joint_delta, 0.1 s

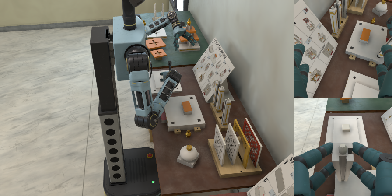R joints 1 23 -49 126 49 -60 52, 266 107 199, 0 84 -54, 100 0 0, 22, tips 19 -19 130, 19 19 131, -19 18 130, -19 -19 130. L joints -8 43 27 110 -81 93 -152, 411 311 296, 28 -77 -58, -94 -34 0, 112, tips 19 66 131, 19 -66 131, -19 -66 131, -19 66 131. Torso joints 803. Base. Camera 24 -1365 1198, 6 79 -62, 99 -10 -3

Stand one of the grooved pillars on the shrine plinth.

R500498496496492501500485t500517493i500472487m500473487r500527487 B500500500
